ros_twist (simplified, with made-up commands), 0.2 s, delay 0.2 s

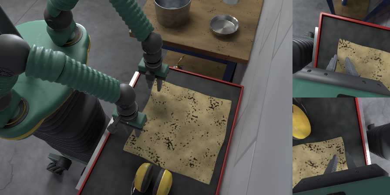R 473 -70 1002, -1 0 -100, -100 2 1, 30. L 477 153 1002, 0 0 -100, 100 -2 0, 30. Base. Camera 722 -391 1884, -25 46 -85, 93 37 -7

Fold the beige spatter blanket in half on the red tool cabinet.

right_twist: {linear: {x: -0.002, y: 0.003, z: -0.013}, angular: {x: 0.00, y: 0.00, z: 0.00}}
right_gripper: {position: 0.030}
left_twist: {linear: {x: 0.002, y: 0.002, z: -0.018}, angular: {x: 0.04, y: 0.02, z: 0.05}}
left_gripper: {position: 0.030}
cmd_vel: {linear: {x: 0.000, y: 0.000}, angular: {z: 0.00}}
